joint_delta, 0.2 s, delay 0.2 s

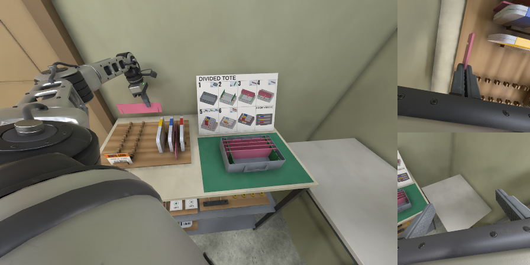R joints 19 110 36 116 -77 76 9, 377 -330 559, 87 4 -50, 27 -88 39, 110. L joints 69 80 -69 48 -83 85 -76, 380 657 138, 13 -11 -99, -69 -73 0, 2. Torso joints 445. Base. Head 42 43. Camera 102 55 501, 55 49 -68, 67 -75 0

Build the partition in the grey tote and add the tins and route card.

R500500500500500500500500 L537533525661475550637498 B500500500 E499500
